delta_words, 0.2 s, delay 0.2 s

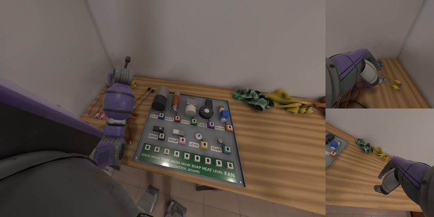R 580 283 1, 0 100 0, 47 0 88, 13, tips 15 27 124, 15 66 125, 6 44 74, -10 40 66. L -243 404 536, 11 73 68, 99 -1 -16, 13, tips 15 -27 124, 15 -66 125, 6 -44 74, -10 -41 66. Base. Head 28 52. Camera 1406, 0 79 61, 100 0 0

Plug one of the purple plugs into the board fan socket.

R open 1t500500500i500500500m500500500r500500500 L left 6 down 10 near 11 tipaway 0 open 1t500499500i500501500m500500501r500500500 B500500500
